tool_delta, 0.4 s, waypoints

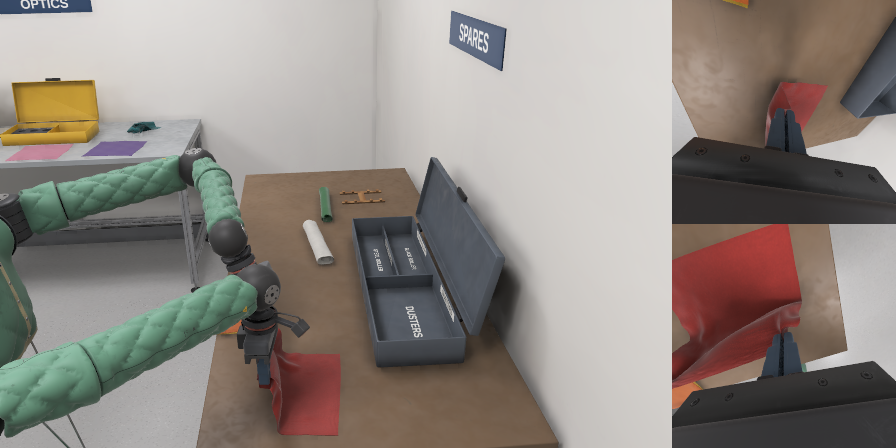R -158 773 949, 0 100 0, -6 0 -100, 3. L -175 772 1166, 39 90 -19, 92 -39 5, 2. Base. Camera 1686, -1 42 91, 100 2 0

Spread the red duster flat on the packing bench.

R457505540500500491502 L504444518491502502498 B500500500
